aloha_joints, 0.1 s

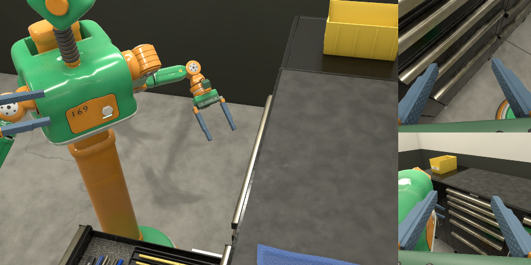R joints 42 42 38 130 -43 93 11, 213 -116 494, 13 99 -11, 98 -14 -11, 80. L joints -43 -6 81 99 -87 81 -87, 117 381 86, 78 0 -62, 0 -100 0, 80. Torso joints 811. Camera 1064 -138 1114, -66 31 -69, 48 87 -7
[-0.750, -0.107, 1.418, 1.735, -1.514, 1.416, -1.518, 1.00, 0.734, 0.726, 0.660, 2.266, -0.754, 1.617, 0.198, 1.00, 0.811]

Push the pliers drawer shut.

done
